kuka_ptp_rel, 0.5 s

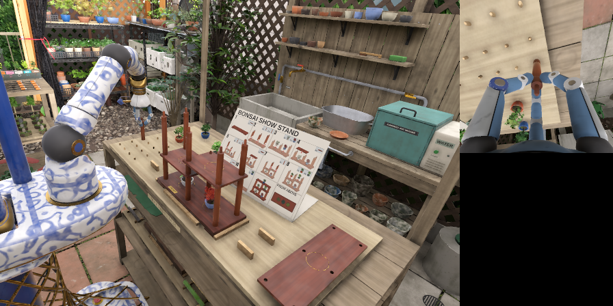R joints -29 46 27 73 -22 65 13, 462 395 112, 1 -1 -100, 70 71 0, 14, tips 0 -14 146, 14 8 146, -13 7 146. Torso joints 580. Base. Camera -54 -847 640, 60 66 -46, 77 -64 8

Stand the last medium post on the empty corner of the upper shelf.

PTP_REL {A1 0.88, A2 -2.09, A3 0.42, A4 -0.97, A5 0.95, A6 2.84, A7 -1.08}
GRIP(0.3)
SET_thumb({thumb_x 0.0, thumb_y 2.7, thumb_z -1.5})
SET_index({index_x -3.3, index_y -1.9, index_z -2.3})
SET_middle({middle_x 3.3, middle_y -1.9, middle_z -2.3})
